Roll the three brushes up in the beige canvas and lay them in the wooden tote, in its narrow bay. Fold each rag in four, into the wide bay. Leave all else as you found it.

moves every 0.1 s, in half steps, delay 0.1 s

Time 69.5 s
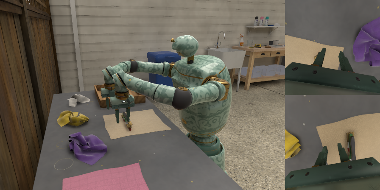C519 R451623536500600500594500534032e480570602 L473617479500600501406500467041e538573449

R482532496 L452552553499500502493
R483534494 L452554553
R483534494 L456552548
R487534495501502503500 L464548538
R493532497 L474546529
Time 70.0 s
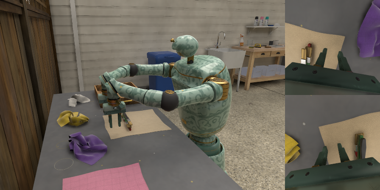C519 R447631534501600500594499533032e480575599 L462630490500600500406501467034e529580460

R496530499 L485536516
R498526499 L495528507500500500497
R502518501 L500518500
R502510501 L502512501
L500504500499500502500
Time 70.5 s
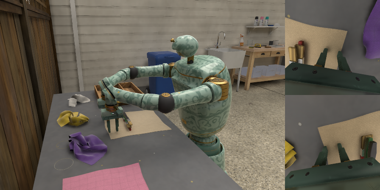C519 R446638534500600500594500533032e480580598 L459638493501600500406501467031e526585466

hold
hold
L502498501
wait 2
R501498503
L501498503
hold
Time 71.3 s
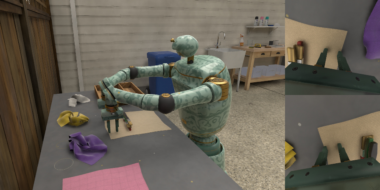C519 R446638534500600500594500533032e480580598 L459638493500600500406500467031e526585466

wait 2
R502500501
R502504501 L502502501
R502506501 L502504501
R500506500 L500506500
L500506500
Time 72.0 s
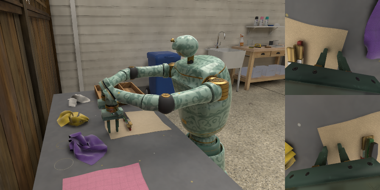C519 R446639534500600500595500533032e480580598 L459639493500600500406500467031e526586466

L500506500
hold
hold
R502506501500500500493 L502506501500500500494
R504506501 L504506501
R506506502501500498497 L506506500500500500493
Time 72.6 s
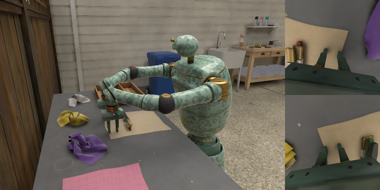C519 R446639534499600500595501533025e480580598 L459639493499600500406499467031e527586466

R506506502 L506506500501500498504
R506506502500500500494 L506506502
R506506502 L506506502500500500493
R506506502501500498496 L507504503
R507506503 L506504500500500500493
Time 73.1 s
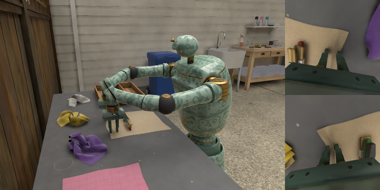C519 R447639534499600500594501533016e480580599 L460639494500600500406500467019e527586465

R507504503501500498495 L506506500
R507506503 L508506501501500498496
R507506503500500500497 L510506502
R509506504 L510506502499500497497
R507506505
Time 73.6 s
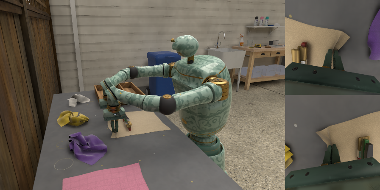C519 R449639535500600500595500533002e480580600 L462639494499600500406500467007e528586464

L504506501500500500497
R502506501501500498497
R502506501
L502506501501500498504
R502506501500500500504
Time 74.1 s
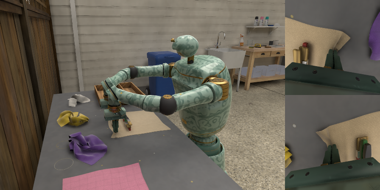C519 R449639535500600499595500533002e479580601 L462639494499600500406499467002e528586463

hold
hold
hold
R504502501502500501500 L504502501499500502500
R506498502500498504500 L506498500499500504500
R507490505498498510500 L510488502496502509500
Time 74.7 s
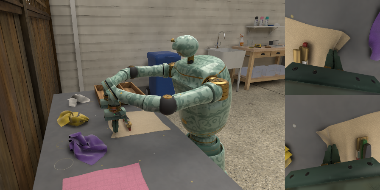C519 R449639535499600500595501533002e479580601 L462639494499600500406499467002e528586463

R509480504495500513500 L512478502495502513500
R511472504494500517500 L517470506494500517500
R513470505495500519500 L517468506493500519500
R515472506494500521500 L519470507494500521500
R517474506492500521500 L519474505494500521500
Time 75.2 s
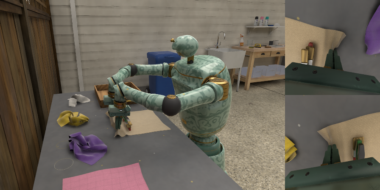C519 R452634536486599496593515533002e479576608 L465634495486599495407485468002e532584456

R521478506492500521500 L521478506494500521500
R521480506495500519500 L521480508492500521500
R523482507495500519500 L523482507492500521500
R522482508494500521500 L523482507492500521500
R522484508492500521500 L522484508494500521500
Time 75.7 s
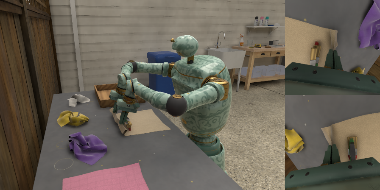C519 R457628538468594489589534531002e479572616 L471628497467594488411465469002e536581450

R522486508492500521500 L522486508494500521500
R525488507494500521500 L525490507492500521500
R527490508494500521500 L527490508492500521500
R527494508494500521500 L529492509492500521500
R528496511494500521500 L528496511492500521500
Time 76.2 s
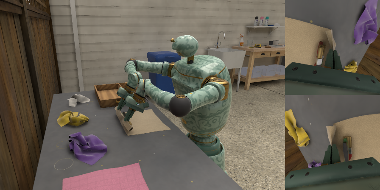C519 R463625540450585483580553528002e479570620 L477625499450585482420447472002e540580446

R528498511494500521500 L528498511492500521500
R529500509492500521500 L529500509494500521500
R529506509494500521500 L529504509494500521500
R529510509495500519500 L527510508493500519500
R526512510495500519500 L525512507493500519500
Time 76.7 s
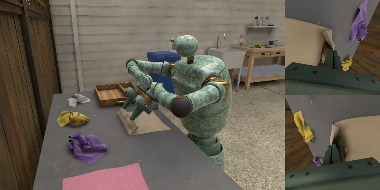C519 R470625543434571477567570524002e479571620 L485625502433571477433429477002e540582446

R522510508496500518500 L522510508494500517500
R516506504498502512500 L517506506496500511500
R510504502497502507500 L511504504497500507500
R506502502
hold
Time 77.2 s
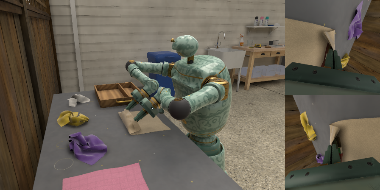C519 R474627544426563475559578521002e479573617 L489627503426562474441422480002e539584447

hold
hold
hold
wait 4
R504504501501498498500 L506504502501500496500
R506510502502498494500 L507510503503500493500
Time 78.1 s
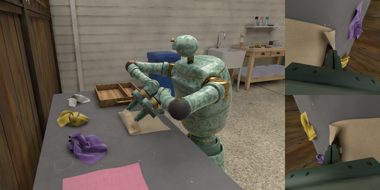C519 R475627544426562475559578521002e479573617 L489627503426562474441422480002e539584447

R507512503501500492500 L510512502504500491500
R507510503501500492500 L508510501503500493500
R506506502 L506506502
R504502501
hold
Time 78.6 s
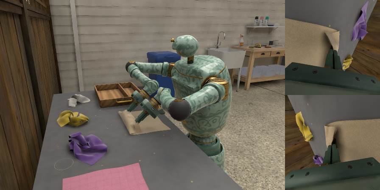C519 R476630545430567475563575522002e479574618 L490630504430567475437426478002e539585447

hold
R500498500500500500522 L502498501500500500522
hold
hold
hold
R502500501
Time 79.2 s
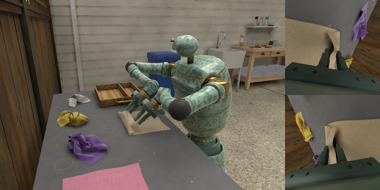C519 R476630545430567475563575522024e479574618 L491630504430567475437426478024e539585447

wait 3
R506496502501500496500 L504496500501500498500
R510492502502500494500 L510492502502500494500
R518484504504500491500 L518486504504500489500
R521478506506500485506 L521482508506498485506
R519472507506500479500 L519474505508498479500
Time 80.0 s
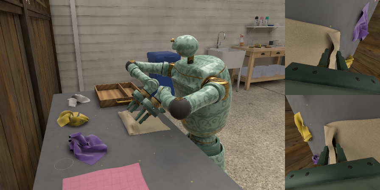C519 R478628545433570476566572523024e479572618 L492628504433570477434429477024e539583446

R515470506507500475507 L516470504507500475507
R508468501511500472500 L507468503508500473500
R501468498511500472508 L499470502509500471508
R494474493509500469500 L490476503509500469500
R489480489509500471508 L484480503509500471509
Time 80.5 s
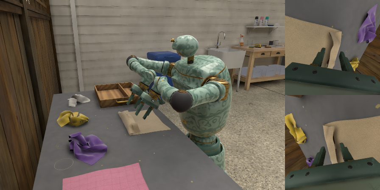C519 R481621546450585483580553529045e480564621 L495621506450585482420447472045e540574446

R485488484509500471500 L479488505511500472500
R483494478509500471509 L474494507511500472508
R481498476509500471500 L469498508509500471500
R481498478509500471506 L469498508509500471506
R482498480508500473500 L472498506510500474500
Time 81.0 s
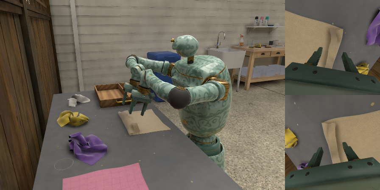C519 R477618541474596491591528532062e480563618 L489619507474596491409472468062e538572449

R485498484506500479500 L477498504508500479500
R488500487506500485500 L483498504506500485500
R492500493504500491500 L490498503504500491500
hold
R500498500500502500503 L500500500500500500503
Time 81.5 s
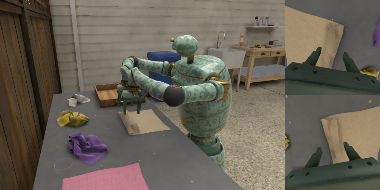C519 R473618537492600497594509534068e480564611 L483618508492600497406491467068e534572454

R502498501
hold
hold
hold
R500504500501500498500 L502504501501500498500
R500512500501500496500 L500512500500500496500
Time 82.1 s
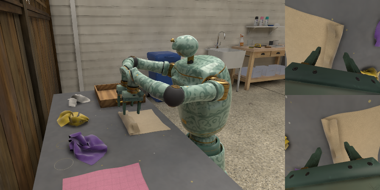C519 R473618537492600497594508533071e480564611 L483618508492600498406492467071e533572454

R500526500503500493500 L500526500501500492500
R498536499502500488503 L499536502504500489503
R498546499503498486500 L497546501505500487500
R498550499505500487500 L497550501505500487500
R500548500504500489500 L500548500504500489500
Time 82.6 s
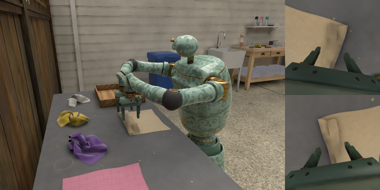C519 R472627537502600500594498533074e479569609 L483628508501600500406501467074e532577456

R500542500503500493500 L500544500503500493500
R500534500 L500536500501500496500
R500528500 L500528500
R502518501500500500500 L502518501
R502510501 L502510501
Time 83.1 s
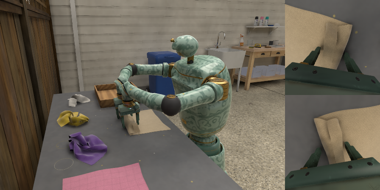C519 R472637537506600503594493533074e479576607 L482638508507600502406507467074e531584457

R502504501
hold
hold
hold
R500498500500500500497 L500498500500500500497
R498498499 L498498499
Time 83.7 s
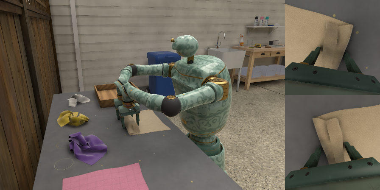C519 R472638537507600503594493533074e479577607 L482639508506600502406507467074e531585457

R496498499498500499497 L498500499500502500497
L496500499
R496500500500500500497 L496498499500500500497
R496498500 L497498501e498506506
R498498499500500500497 L498498499500500500497e499508504
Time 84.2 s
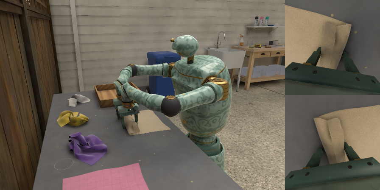C519 R471638537507600502594493533065e479578607 L481638507507600502406507467065e531585458

R500498500
R500500500500500500497 L500500500500500500497
hold
R500498500499500502497 L500498500500500500497
L500498500
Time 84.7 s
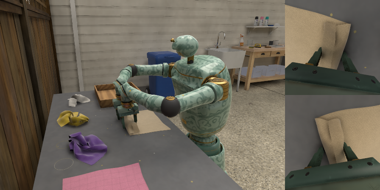C519 R471638537507600502594493533059e479578607 L481639507507600502406507467059e531586458

R502498501500500500497 L502498501500500500497
hold
R502500501500500500497 L502498501500500500497
L500498500
R500498500500500500497 L500498500500500500497
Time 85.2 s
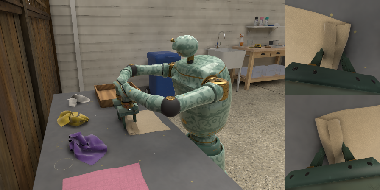C519 R471638537507600502594493533050e479578607 L481638507507600502406507467050e531586458

hold
R502498501500500500497 L502500501500500500497
hold
R502500501500500500497 L502500501500500500497
hold
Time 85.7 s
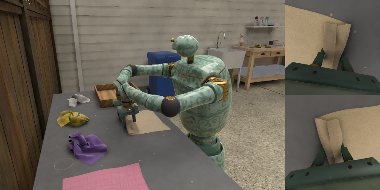C519 R471638537507600502594493533041e479578607 L481639507507600502406507467041e531586458

R500498500500500500497 L500498500500500500497
hold
R502498501500500500497 L502498501500500500497
hold
R502498501500500500497 L502498501499500502497
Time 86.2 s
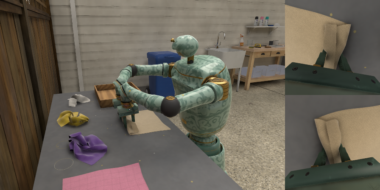C519 R471638537507600502594493533035e479578607 L481639507507600502406508467035e531586458

hold
R500500500500500500497 L500498500500500500497
hold
R502500501500500500497 L502500501500500500497
hold
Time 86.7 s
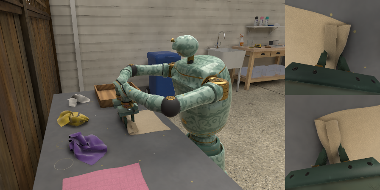C519 R471638537507600502594493533030e479578607 L481638507507600502406507467026e531586458

R502498501499500502497 L502498501500500500497
hold
R500498500500500500500 L500498500500500500497
hold
hold
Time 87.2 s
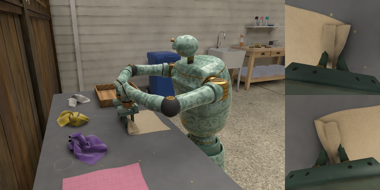C519 R471638537507600502594493533031e479578607 L481638507507600502406507467025e531586458

hold
hold
hold
hold
hold
hold
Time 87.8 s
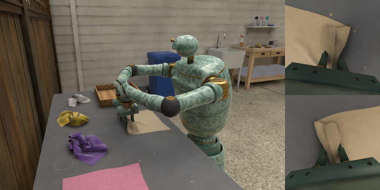C519 R471638537507600502594493533031e479578607 L481639507507600502406507467024e531586458

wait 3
R500498500499500504500 L502498501499500502500
R502498501497500507500 L502496501498500506500
R502494501495502513500 L502494501496500511500
R502492501496502518500 L502490501496500518500
R503488499494500521500 L504488500493500523500
R503488499493500525500 L504488500493500525500
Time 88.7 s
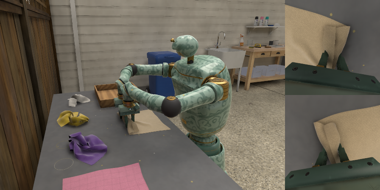C519 R471637537499600499594501533031e479577609 L481638508499600500406499467025e532586456

R502488501492502527500 L504488501493500525500
R501490503492502527500 L502488501493500525500
R502492501491500524500 L504490501493500525500
R502492501491500524500 L504492501491500524500
R504492501492500527500 L504492501491500524500
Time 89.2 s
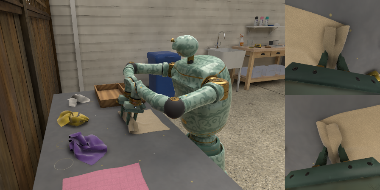C519 R471635537477597492592525532031e479575613 L481635507477597492408476468025e535585452

R504494501492500527500 L504494501492500527500
R504494501493500525500 L506494502492500527500
R504494501493502525500 L506494502493500525500
R504494501490502526500 L504492501493500525500
R504494501490500526500 L506494500491500524500
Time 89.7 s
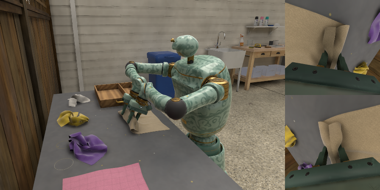C519 R472633537455588484583547529031e479574615 L482634508455588484417453471025e536585451

R506494502493500525500 L506494500491500524500
R506494502493502525500 L506492502492500527500
R506492502492502527500 L506492502492500527500
R506492502493500525500 L506492502493500525500
R503494503493500523500 L506492502492500522500
